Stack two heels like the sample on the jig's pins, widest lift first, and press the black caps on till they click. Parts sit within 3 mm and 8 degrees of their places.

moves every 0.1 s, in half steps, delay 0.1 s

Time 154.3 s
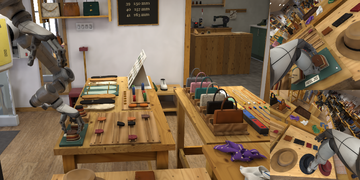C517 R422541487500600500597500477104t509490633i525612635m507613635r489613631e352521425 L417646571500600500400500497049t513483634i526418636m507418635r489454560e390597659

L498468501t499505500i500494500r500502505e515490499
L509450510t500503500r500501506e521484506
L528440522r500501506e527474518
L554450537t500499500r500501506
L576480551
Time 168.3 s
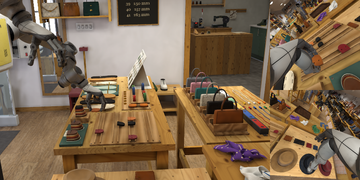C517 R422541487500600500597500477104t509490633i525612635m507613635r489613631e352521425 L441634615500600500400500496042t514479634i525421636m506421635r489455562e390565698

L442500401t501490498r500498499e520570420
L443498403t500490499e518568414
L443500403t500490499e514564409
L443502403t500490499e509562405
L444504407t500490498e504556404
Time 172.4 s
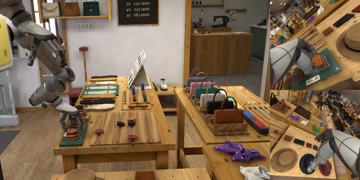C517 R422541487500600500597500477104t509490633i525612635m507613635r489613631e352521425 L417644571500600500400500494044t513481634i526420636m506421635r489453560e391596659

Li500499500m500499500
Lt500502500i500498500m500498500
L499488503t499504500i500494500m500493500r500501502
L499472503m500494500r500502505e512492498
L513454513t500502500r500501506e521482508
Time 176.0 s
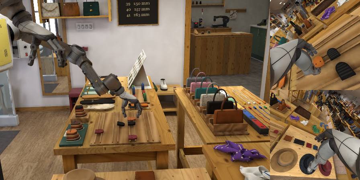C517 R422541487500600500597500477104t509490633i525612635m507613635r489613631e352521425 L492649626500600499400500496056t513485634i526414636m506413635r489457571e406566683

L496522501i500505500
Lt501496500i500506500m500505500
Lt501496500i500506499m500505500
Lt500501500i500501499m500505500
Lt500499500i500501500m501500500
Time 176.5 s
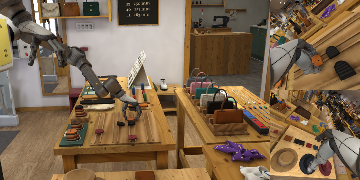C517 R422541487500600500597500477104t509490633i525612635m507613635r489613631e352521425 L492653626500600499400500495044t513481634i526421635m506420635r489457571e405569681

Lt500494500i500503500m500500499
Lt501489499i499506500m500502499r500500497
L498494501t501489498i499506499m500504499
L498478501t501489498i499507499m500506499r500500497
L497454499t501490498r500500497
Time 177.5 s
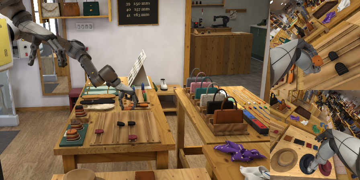C517 R422541487500600500597500477104t509490633i525612635m507613635r489613631e352521425 L485635624500600499400500495042t514480634i526422636m507421635r489457564e405559689

L386496468e473514519
L386500466t501489498r500499499e475518513
L386502466e473524509
L386502466e473528502
L386500466t501489499r500498499e472532499
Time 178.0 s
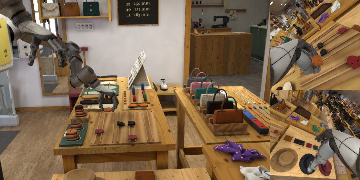C517 R422541487500600500597500477104t509490633i525612635m507613635r489613631e352521425 L457635615500600500400500496042t514480634i526422636m507421635r489455561e397563694

L385500464e473538494
L385502464e473542490
L386504466501502502500e472548484
L390506467e468550481
L407514472e470548478
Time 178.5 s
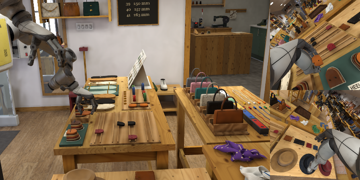C517 R422541487500600500597500477104t509490633i525612635m507613635r489613631e352521425 L428635606500600500400500497042t514480634i526422636m507421635r489453560e388573693

L427520478e475540481
L456522487e485526486
L479518494
hold
hold
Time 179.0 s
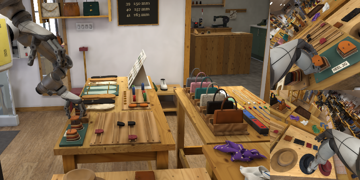C517 R422541487500600500597500477104t509490633i525612635m507613635r489613631e352521425 L415639602500600500400500497042t514480634i526422636m507421635r489453560e382582689

hold
hold
L500502500
L503506501500498500500
L503512501
L499516503
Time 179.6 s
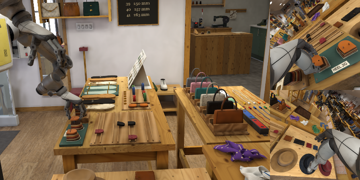C517 R422541487500600500597500477104t509490633i525612635m507613635r489613631e352521425 L416640602499600500400499496042t514480634i526422636m507421635r489453560e382582689

L498518501
L498518501
L498512501
hold
hold
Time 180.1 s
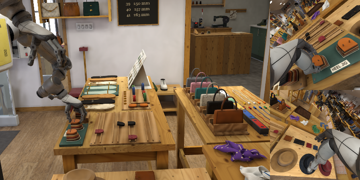C517 R422541487500600500597500477104t509490633i525612635m507613635r489613631e352521425 L416645602499600500400499496042t514480634i526422636m507421635r489453560e381583689

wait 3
Lt501490499m500503500
L498500501t500496500i500502500m500501500
L498502501t500501500i500499500m500500499
Lm500499500
Lt500501500i500499500m500499500
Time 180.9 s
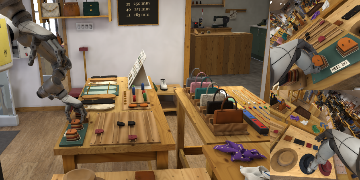C517 R422541487500600500597500477104t509490633i525612635m507613635r489613631e352521425 L416645602500600500400500496045t513482634i526421636m507420635r489453560e381584689

L499498503i500499500m500499500
L499486503t500502500i500498500m500498500
L500472500t499505500i500492500m500494500r500501502
L515454493t499504500i500493500r500502505e525488494
L531448486t500501500i500496500r500501506e542484486
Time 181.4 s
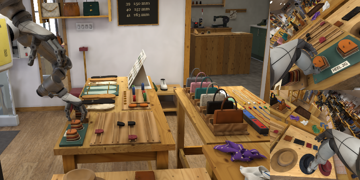C517 R422541487500600500597500477104t509490633i525612635m507613635r489613631e352521425 L416641602499600500400499496054t513485634i526415636m507415635r489454562e381583689

L556472473r500501506e548490472
L572506464r500501505e546500460
L579528459r500501504e542504455
L580536461499502498500e539506453
L579540464e535506453
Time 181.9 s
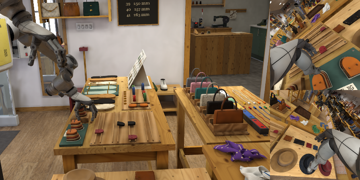C517 R422541487500600500597500477104t509490633i525612635m507613635r489613631e352521425 L433640594499600500400499496056t513485634i526413636m507414635r489456570e392582682

L573542466e531508452
L560534472
L544524479
L520512491
L506502498
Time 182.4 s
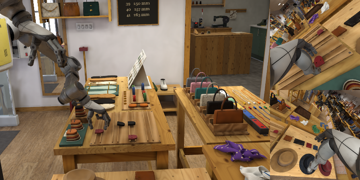C517 R422541487500600500597500477104t509490633i525612635m507613635r489613631e352521425 L449649586499600500400499497056t513485634i526413636m507414635r489456571e399583671

hold
hold
hold
hold
L498516501t501496500i500504500m500503500
L497528503t501495500i500505500m500505500
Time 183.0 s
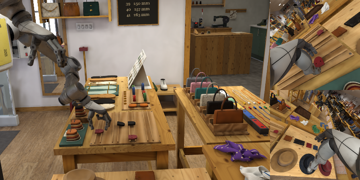C517 R422541487500600500597500477104t509490633i525612635m507613635r489613631e352521425 L449649586500600500400500497056t513485634i526413636m507414635r489456571e399584670

L497522503t501495500i500506500m500505500
Lt501495500i500506500m500505500
L498500501t501495500i500507500m500505500
Lt501496500i500507500m500505500
Lt500498499i499502499m500501500
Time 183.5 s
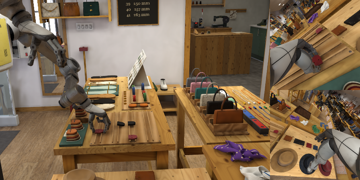C517 R422541487500600500597500477104t509490633i525612635m507613635r489613631e352521425 L449653586500600500400500497042t514479635i526421636m507421635r489456571e398585670

Lt501493499i499503499m500501500r500500499
Lt501488498i499505499m500503499r500500497
L499496503t501488498
L499482503t501488498i499507499m500505499r500500497
L498460501t501489498r500500497e516484505
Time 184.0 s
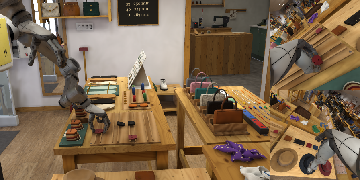C517 R422541487500600500597500477104t509490633i525612635m507613635r489613631e352521425 L449653586500600500400500497040t514478634i526422636m507421635r489456568e398585670

L496432499t501489498m500505498r500500497e524474509
L489416497t501489498r500500497e523474507
L466426486t501489498r500499497e511490496
L436452473t501489498r500499497e501510483
L416476462t501489498r500499497e492528469
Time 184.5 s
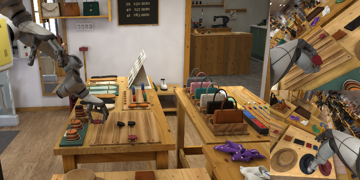C517 R422541487500600500597500477104t509490633i525612635m507613635r489613631e352521425 L446638585500600499400500497040t514478634i526422636m507422635r489456564e401581672

L409492460t500489498e485538461
L408502459t500489498r499499499e479542456
L411508460t500489498e477542455
L424512466t500489498e476536459
L439518476t500489498e479530469
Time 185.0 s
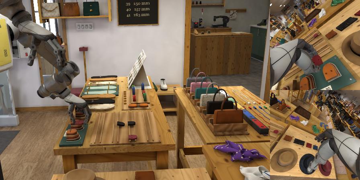C517 R422541487500600500597500477104t509490633i525612635m507613635r489613631e352521425 L424635575501600500400501497040t514478634i526422636m507422635r489454561e397590663

L464518487t500489498m500504499e486518482
L484516495t500489498e493508492
L494510500t500489498
Lt500489498
Lt500489498
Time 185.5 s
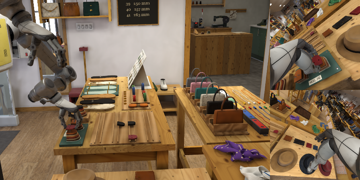C517 R422541487500600500597500477104t509490633i525612635m507613635r489613631e352521425 L416639571500600500400500497040t514478634i526422636m507422635r488454561e393595658

Lt500489498
Lt500489498
Lt500489498
L499498504t500489498
Lt500489498
Lt500489498
Lt500489498
Lt500489498
Lt500489498
L499500503t500489498
L499502503t500489498
L499508503t500489498
